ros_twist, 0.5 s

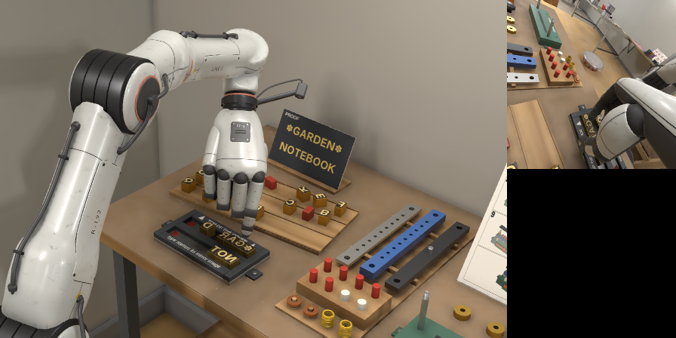R 567 54 68, -4 -1 -100, -78 -62 4, 22, tips 22 37 176, 22 97 178, 9 62 102, -14 57 91, -31 57 82. Base. Camera -347 -662 870, 68 52 -52, 62 -78 3

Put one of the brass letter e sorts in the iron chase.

twist: {linear: {x: 0.160, y: -0.025, z: 0.002}, angular: {x: 0.00, y: 0.00, z: 1.60}}
gripper: {position: 0.021}
thumb: {thumb_x: 0.000, thumb_y: 0.000, thumb_z: 0.000}
index: {index_x: 0.000, index_y: 0.000, index_z: 0.000}
middle: {middle_x: 0.000, middle_y: -0.001, middle_z: 0.006}
ring: {ring_x: 0.000, ring_y: 0.000, ring_z: 0.002}
little: {little_x: 0.001, little_y: -0.002, little_z: 0.003}
cmd_vel: {linear: {x: 0.000, y: 0.000}, angular: {z: 0.000}}
